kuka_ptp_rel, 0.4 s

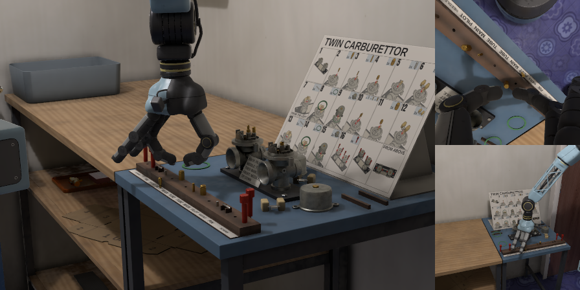R joints 3 42 28 114 -36 33 -68, 620 198 850, 0 -1 -100, -49 87 -1, 17, tips 0 -21 158, 30 124 157, 0 19 160, -30 122 160. Torso joints 510. Base. Camera -172 -953 1232, 59 77 -24, 79 -62 -3

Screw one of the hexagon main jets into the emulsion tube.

PTP_REL {A1 -0.57, A2 1.03, A3 -0.89, A4 -0.12, A5 -0.79, A6 -1.03, A7 0.56}
GRIP(16.9)
